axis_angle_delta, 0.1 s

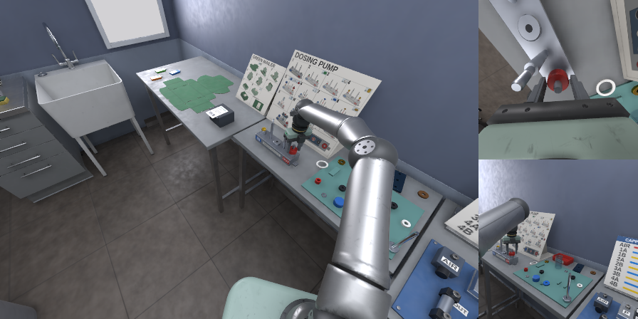R 718 80 74, 0 0 -100, 49 -87 0, 48. Base. Camera 9 169 729, 65 17 -74, 25 -97 0

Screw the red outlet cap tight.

position: 0.0 0.1 0.0; rotation: 0.00 0.00 1.00 27.0; gripper: 5.6
base: 0.0 0.0 0.0
